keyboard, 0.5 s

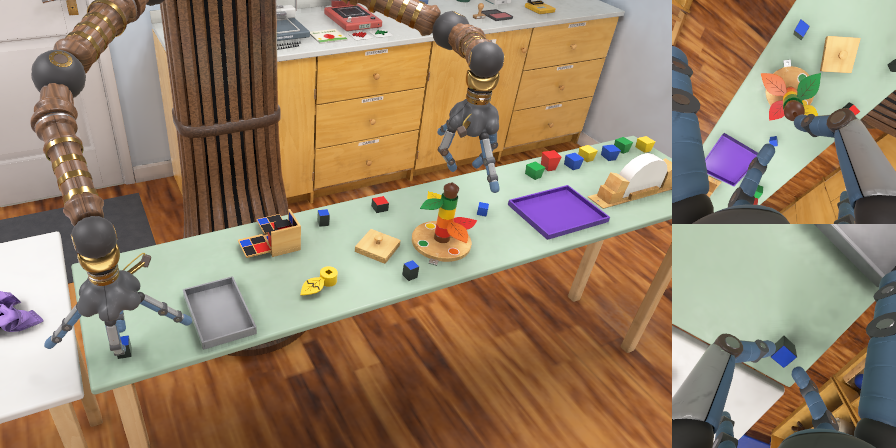R -434 1024 901, 0 100 0, 26 0 -97, 41, tips 0 -30 178, 146 0 158, 0 30 178, -142 0 161. L 372 814 1340, 0 100 -1, -95 0 -31, 47, tips 0 33 179, 146 0 157, 0 -33 178, -146 0 157. Base. Camera 1080, 3 61 79, 100 -4 0

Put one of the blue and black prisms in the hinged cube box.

R> f15 x14 thumb 0 6 1 middle 0 -6 1 ring -1 0 0 L> x1
